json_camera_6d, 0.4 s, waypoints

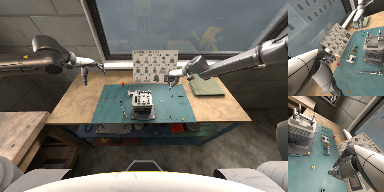R 203 -82 726, 0 63 78, -85 -41 33, 0, tips 17 39 134, 17 60 136, 7 48 68, -11 47 60. L -286 -106 571, 0 64 77, -58 62 -52, 104, tips 8 13 132, 25 -115 134, 7 -115 134, -11 -116 130. Base. Head 0 50. Camera 669, 0 -64 -77
{"right": {"position": [0.203, -0.082, 0.726], "rotation": [-0.526, 0.661, -0.536, -0.851, -0.407, 0.333], "gripper": 0.000, "thumb": [0.017, 0.039, 0.134], "index": [0.017, 0.060, 0.136], "middle": [0.007, 0.048, 0.068], "ring": [-0.011, 0.047, 0.060]}, "left": {"position": [-0.286, -0.106, 0.571], "rotation": [0.814, 0.444, -0.374, -0.580, 0.625, -0.523], "gripper": 0.104, "thumb": [0.008, 0.013, 0.132], "index": [0.025, -0.115, 0.134], "middle": [0.007, -0.115, 0.134], "ring": [-0.011, -0.116, 0.130]}, "base": [0.000, 0.000, 0.000], "head": [-0.002, 0.873]}

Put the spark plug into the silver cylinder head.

{"right": {"position": [0.143, -0.110, 0.645], "rotation": [0.094, 0.767, -0.634, -0.996, 0.070, -0.062], "gripper": 0.000, "thumb": [0.017, 0.048, 0.132], "index": [0.019, 0.052, 0.132], "middle": [0.007, 0.048, 0.068], "ring": [-0.011, 0.047, 0.060]}, "left": {"position": [-0.287, -0.107, 0.572], "rotation": [0.814, 0.444, -0.374, -0.580, 0.625, -0.523], "gripper": 0.104, "thumb": [0.008, 0.013, 0.132], "index": [0.025, -0.115, 0.134], "middle": [0.007, -0.115, 0.134], "ring": [-0.011, -0.116, 0.130]}, "base": [0.000, 0.000, -0.001], "head": [-0.001, 0.873]}
